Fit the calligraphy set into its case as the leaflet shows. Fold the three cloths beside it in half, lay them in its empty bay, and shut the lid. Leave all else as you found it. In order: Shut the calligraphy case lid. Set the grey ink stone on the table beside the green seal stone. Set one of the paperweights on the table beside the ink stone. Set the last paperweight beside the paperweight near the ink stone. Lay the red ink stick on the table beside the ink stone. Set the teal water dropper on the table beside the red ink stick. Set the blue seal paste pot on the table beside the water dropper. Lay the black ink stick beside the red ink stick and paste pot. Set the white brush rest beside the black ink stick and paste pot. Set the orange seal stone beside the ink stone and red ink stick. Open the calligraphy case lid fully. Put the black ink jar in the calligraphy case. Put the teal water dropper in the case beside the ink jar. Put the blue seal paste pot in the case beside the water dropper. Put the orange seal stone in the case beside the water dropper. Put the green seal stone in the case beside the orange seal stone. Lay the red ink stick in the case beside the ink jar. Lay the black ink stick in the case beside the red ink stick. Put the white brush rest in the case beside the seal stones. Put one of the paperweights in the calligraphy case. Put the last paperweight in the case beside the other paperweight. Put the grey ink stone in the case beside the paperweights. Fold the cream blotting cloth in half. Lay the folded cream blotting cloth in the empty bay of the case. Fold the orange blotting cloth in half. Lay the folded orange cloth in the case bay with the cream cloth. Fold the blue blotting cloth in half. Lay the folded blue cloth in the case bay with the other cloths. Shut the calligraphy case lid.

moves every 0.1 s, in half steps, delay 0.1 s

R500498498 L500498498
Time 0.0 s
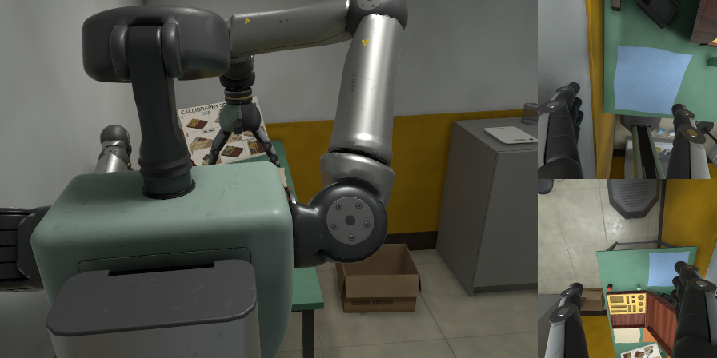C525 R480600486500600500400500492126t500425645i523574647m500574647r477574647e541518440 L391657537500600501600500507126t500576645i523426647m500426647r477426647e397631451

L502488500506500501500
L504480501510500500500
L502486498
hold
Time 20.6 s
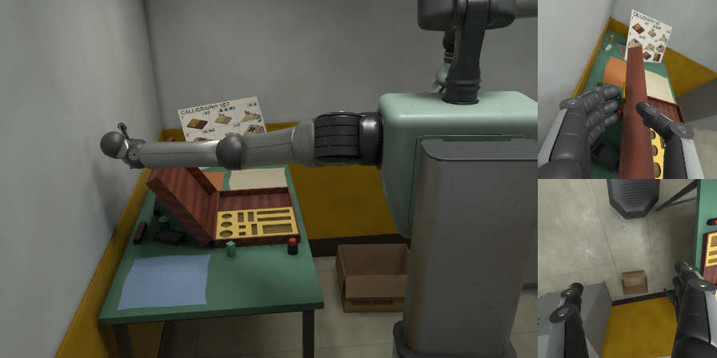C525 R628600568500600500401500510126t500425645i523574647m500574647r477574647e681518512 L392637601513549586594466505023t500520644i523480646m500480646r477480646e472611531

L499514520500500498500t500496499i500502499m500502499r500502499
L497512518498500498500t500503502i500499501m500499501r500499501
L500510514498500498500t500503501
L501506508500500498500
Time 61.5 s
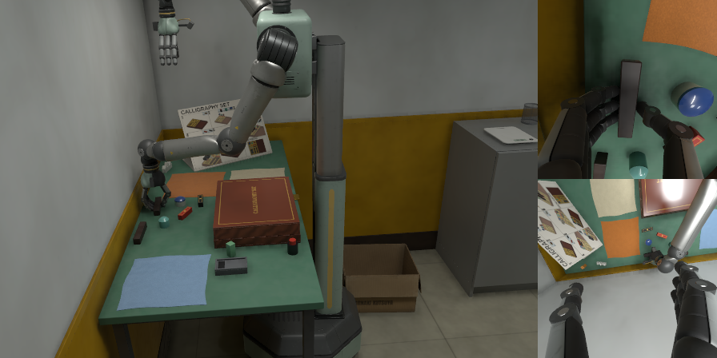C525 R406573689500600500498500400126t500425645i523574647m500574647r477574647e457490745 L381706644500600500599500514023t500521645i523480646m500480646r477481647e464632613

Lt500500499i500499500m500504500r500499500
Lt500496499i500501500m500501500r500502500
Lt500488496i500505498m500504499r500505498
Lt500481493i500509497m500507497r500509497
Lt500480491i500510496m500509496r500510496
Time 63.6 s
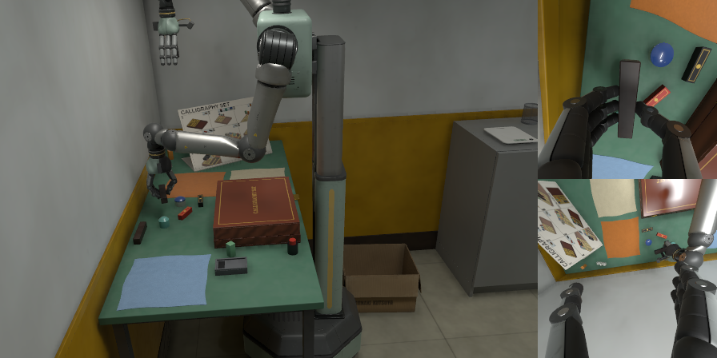C525 R406573689500600500498500400126t500425645i523574647m500574647r477574647e457490745 L395685625499600501595501530019t500518645i523482647m500482646r477482647e485641611

L541498407498464498500
L539498409500464500500
L539500407500464500500
L541500407498464500500
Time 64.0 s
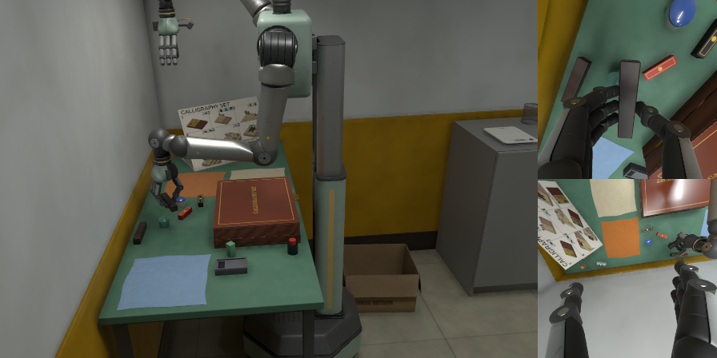C525 R406573689500600500498500400126t500425645i523574647m500574647r477574647e457490745 L403685607499600501586500552019t500518645i523482647m500482646r477482647e492642609

L542498405498464500500
L539498409500464500500
L539500407500464500500
L539498407498464500500
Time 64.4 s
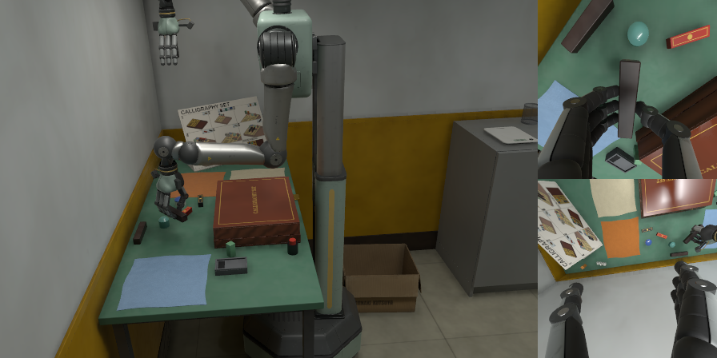C525 R406573689500600500498500400126t500425645i523574647m500574647r477574647e457490745 L412685587499600501568500573019t500518645i523482647m500482646r477482647e499643607

L540498405498464498500
L542498405498464498500
L542500405498464500500
L539500407498464500500
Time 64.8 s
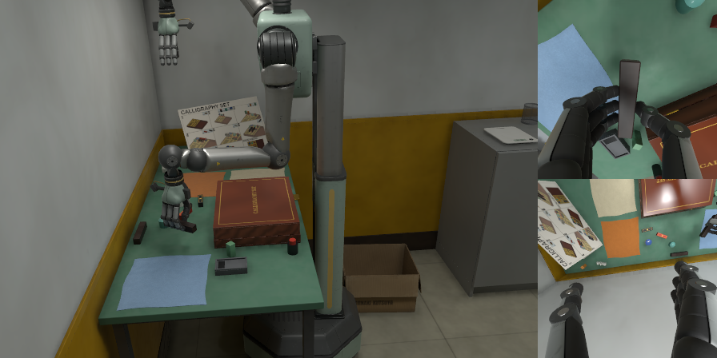C525 R406573689500600500498500400126t500425645i523574647m500574647r477574647e457491745 L421685564500600501542499591019t500518645i523482647m500482646r477482647e501643603

L539498409500466500500
L543498410500466500500
L552502419498470500500
L561506425498476500500
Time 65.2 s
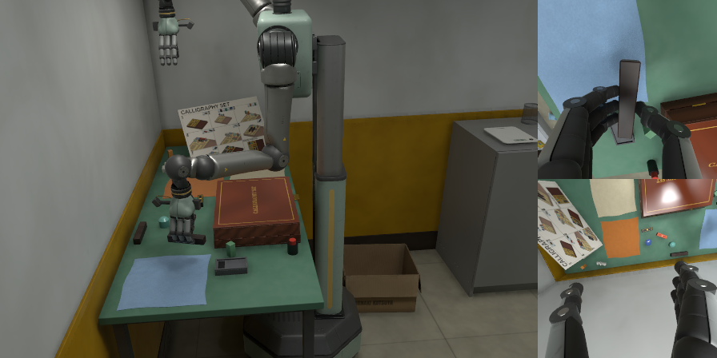C525 R406573689500600500498500400126t500425645i523574647m500574647r477574647e457491745 L430685544499600501518499598019t500518645i523482647m500482646r477482647e500643599

L574510431498482500500
L581514438498486500500
L585514441498486500500t500483493i500511496m500511496
L582516444500488500500
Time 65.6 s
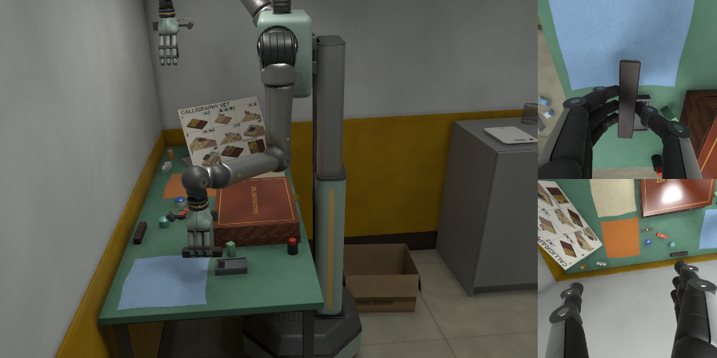C525 R406573689500600500498500400126t500425645i523574647m500574647r477574647e457491745 L445688530499600501505499600019t500518645i523482647m500482646r477482647e502643599

L575526449500490500500
L561536459498490500500
L538548476
L516554490
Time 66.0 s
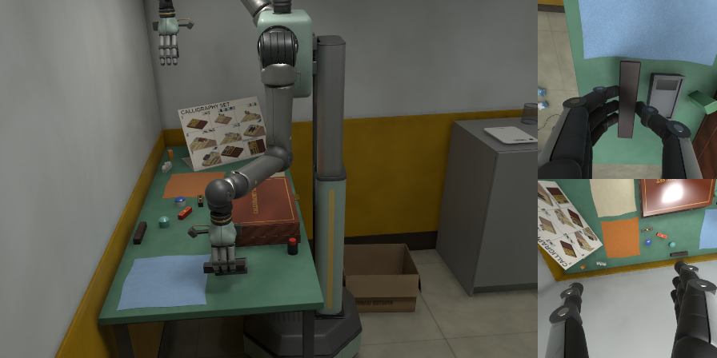C525 R406573689500600500498500400126t500425645i523574647m500574647r477574647e457491745 L461695518499600501496499600019t500518645i523482647m500482646r477482647e503643599

L506548499
L502534500
L502524502
L502514502
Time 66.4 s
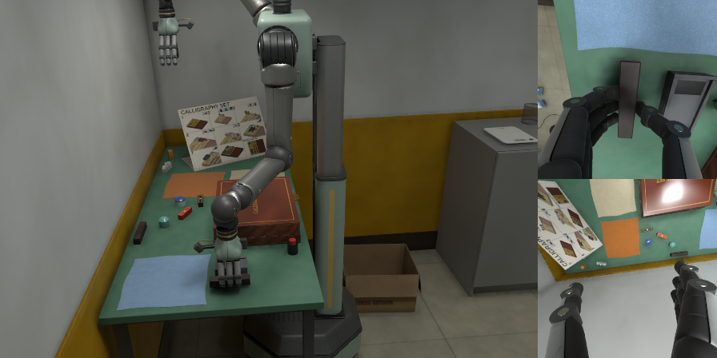C525 R406573689500600500498500400126t500425645i523574647m500574647r477574647e457491745 L462705518499600500496500600019t500518645i523482647m500482646r477482647e503643599

hold
L502502502
hold
hold
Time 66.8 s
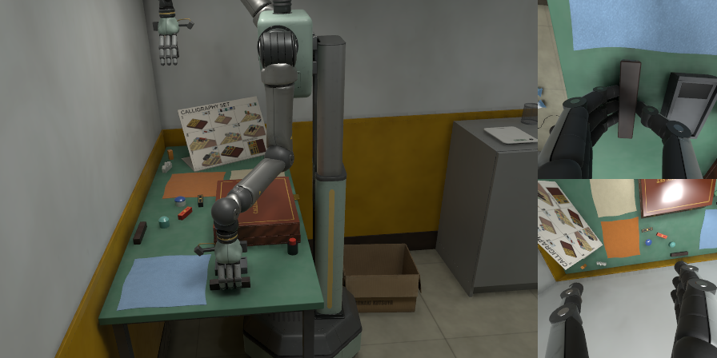C525 R406573689500600500498500400126t500425645i523574647m500574647r477574647e457491745 L462707518499600500496500600019t500518645i523482646m500482646r477483646e504643599

Lt500491497i500505499m500505499r500505499
Lt500499500i500500501m500500501r500500501
Lt500501500i500499500m500499500r500499500
hold
Lt500501499i500499499m500499499r500499499
hold
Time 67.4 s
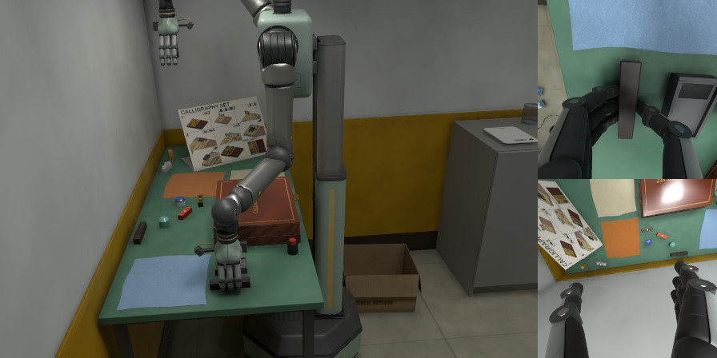C525 R406573689500600500498500400126t500425645i523574647m500574647r477574647e457491745 L462707518499600500496500600022t500521645i523480647m500481646r477481647e504644599

Lt500504500i500495500m500495500r500495500
Lt500504500i500496500m500496500r500496500
Lt500504500
hold
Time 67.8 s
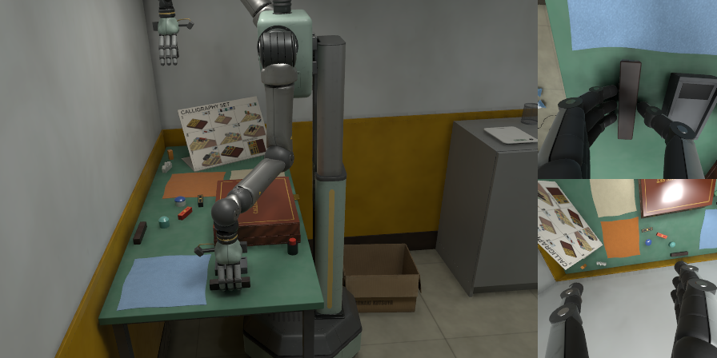C525 R406573689500600500498500400126t500425645i523574647m500574647r477574647e457491745 L462707518499600500496500600030t500525645i523476646m500477646r477477646e504644599

Lr500499500
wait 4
L502498502
hold
L502498502
hold
hold
L502484502
L502470502
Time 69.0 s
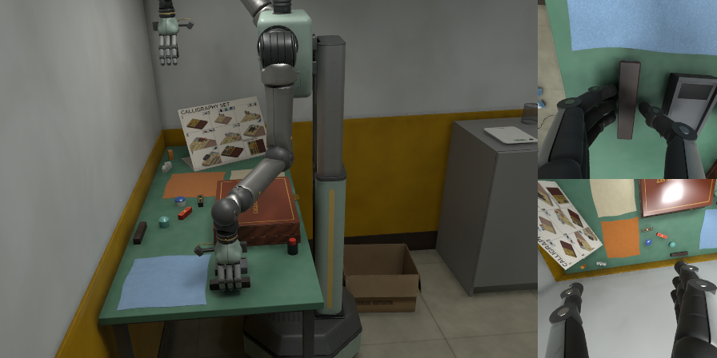C525 R406573689500600500498500400126t500425645i523574647m500574647r477574647e457491745 L462707518499600500496500600031t500526645i523476646m500476646r477476646e504643599

L502456502
L500448502500502500500
L491446509500510500500
L484456514502518498500
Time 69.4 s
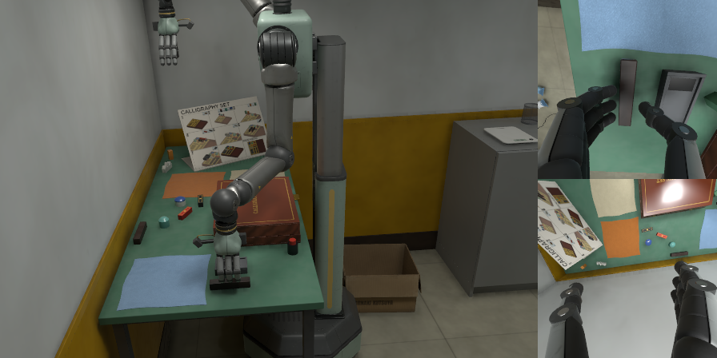C525 R406573689500600500498500400126t500425645i523574647m500574647r477574647e457491745 L462698518499600500496500600032t500526645i523476646m500476646r477476646e504644599

L488472510502514498500
L497490504500504500500
hold
hold
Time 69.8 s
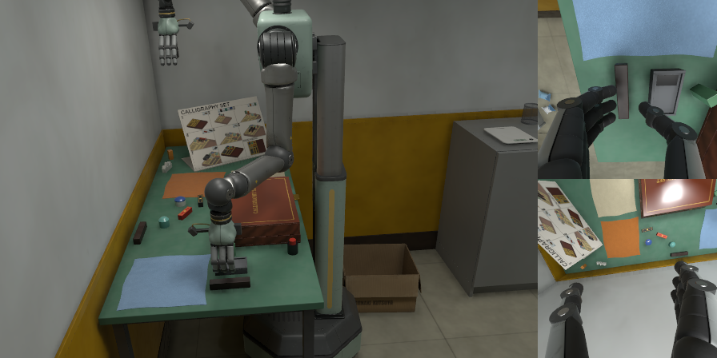C525 R406573689500600500498500400126t500425645i523574647m500574647r477574647e457491745 L459692520500600500505500600032t500526645i523476646m500476646r477476646e503643599

L486494512500516502500t500504500i500496500m500495500r500496500e489500506
L470488523500532502500t500508500i500492500m500492500r500492500e485500508
L463486528500536500500t500511500i500489500m500489500r500489500e487500506
L463488528500536500500t500512500i500489500m500489500r500488500
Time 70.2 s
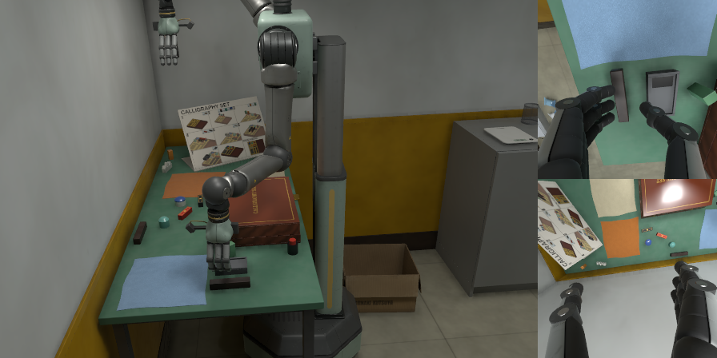C525 R406573689500600500498500400126t500425645i523574647m500574647r477574647e457491745 L455691523499600500520500598041t500530645i523471646m500471646r477471646e501644600

L465488527500536500500t500512500i500488500m500488500r500488500
L465488527500536500500t500512500i500488500m500488500r500488500
L465488527500536500500t500513500i500488500m500488500r500489500
L466488525500534500500t500513500i500488500m500488500r500489500
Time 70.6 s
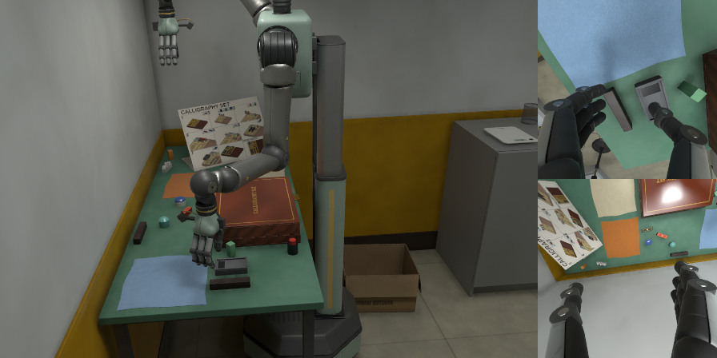C525 R406573689500600500498500400126t500425645i523574647m500574647r477574647e457491745 L448689528500600500543500590065t500541645i523459647m500459646r477459647e500643601

L463488526500536500500t500513500i500488500m500488500r500488500
L465488527500536502500t500513500i500489500m500489500r500488500
L467490529500536502500t500512500i500489500m500489500r500488500
L469492529500536500500t500511500i500489500m500489500r500489500
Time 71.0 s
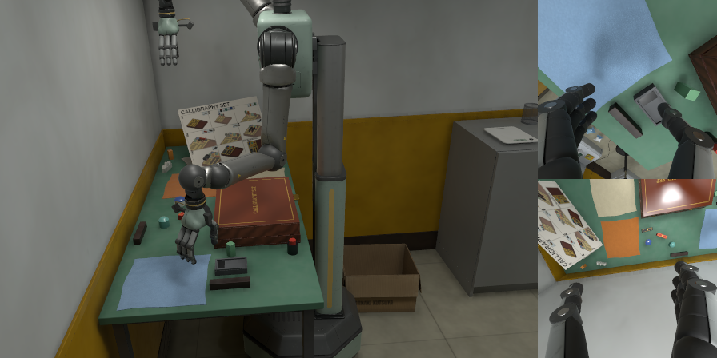C525 R406573689500600500498500400126t500425645i523574647m500574647r477574647e457491745 L440687533500600500566500575094t500556645i523445647m500445647r477445647e497643601

L473494528500536500500t500511500i500489500m500491500r500490500
L475496528498536502500t500510501i500490500m500490500r500490500
L475498530498536502500t500510500m500494501
L477498531498536502500i500496500m500494500r500495500
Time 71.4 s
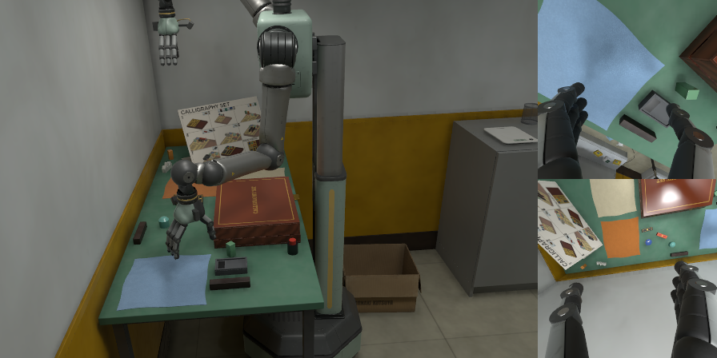C525 R406573689500600500498500400126t500425645i523574647m500574647r477574647e457491745 L433686539500600499584501555120t500569645i523430647m500432647r477431647e496643603

L477498529498536502500i500498500
L477498529498536502500
L477500529498534502500
L475500530498536502500
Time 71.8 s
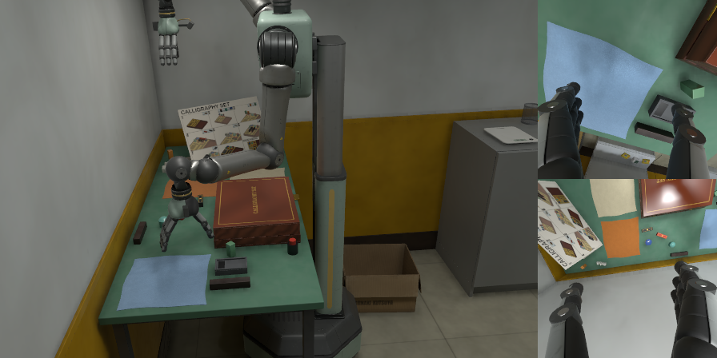C525 R406573689500600500498500400126t500425645i523574647m500574647r477574647e457491745 L427686546498600497595503530126t500575645i523426647m500426647r477426647e496643604

L477498529496536501500
L477498529496536501500
L477498529498536500500
L475498528498536500500
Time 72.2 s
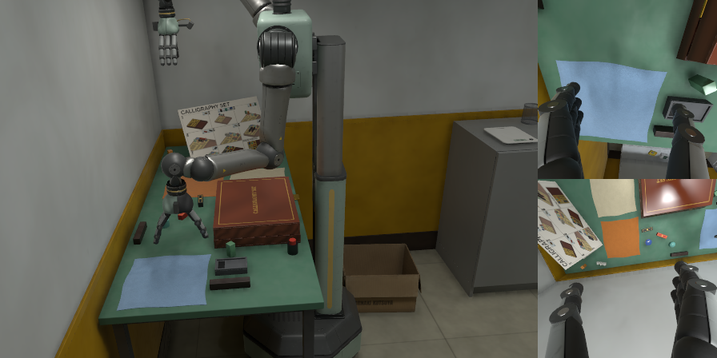C525 R406573689500600500498500400126t500425645i523574647m500574647r477574647e457491745 L422686552497600494600504502126t500576645i523426647m500426647r477426647e496643605

L475498530498536502500
L477498529498534502500
L477498529498534502500
L477498529498536502500
